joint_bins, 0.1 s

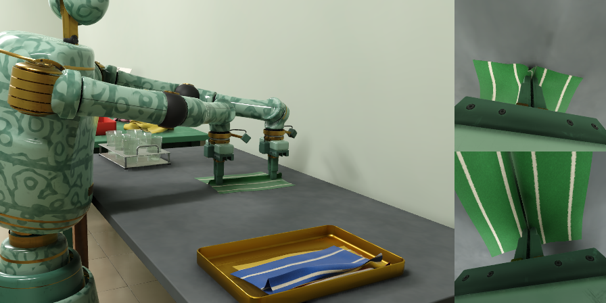R joints 92 -23 -93 43 -129 100 13, 513 157 13, 0 0 -100, 38 -93 0, 2. L joints 91 12 -74 30 104 -102 -109, 693 227 13, 1 0 -100, 38 -93 0, 2. Torso joints 218. Base. Camera 442 -1305 400, 6 98 -20, 100 -6 3

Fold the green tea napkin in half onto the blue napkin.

128 128 128 128 128 128 128 7 128 128 128 128 128 128 128 0 128 128 128 128
